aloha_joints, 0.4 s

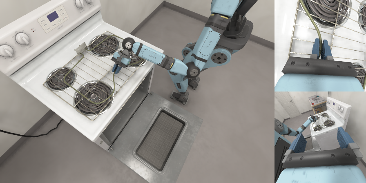R joints 43 16 -20 139 -108 73 9, 398 -55 1074, 23 97 -13, 97 -23 -4, 94. L joints -7 36 29 99 -1 -86 -106, 407 792 663, 10 68 -73, 98 4 18, 10. Torso joints 402. Camera 24 1168 1354, 25 -42 -87, -83 -55 3
[-0.127, 0.634, 0.513, 1.726, -0.013, -1.493, -1.855, 0.11, 0.755, 0.280, -0.353, 2.427, -1.887, 1.270, 0.150, 1.00, 0.402]

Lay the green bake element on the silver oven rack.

[-0.129, 0.627, 0.496, 1.696, -0.021, -1.475, -1.847, 0.00, 0.756, 0.279, -0.353, 2.427, -1.886, 1.270, 0.150, 1.00, 0.402]
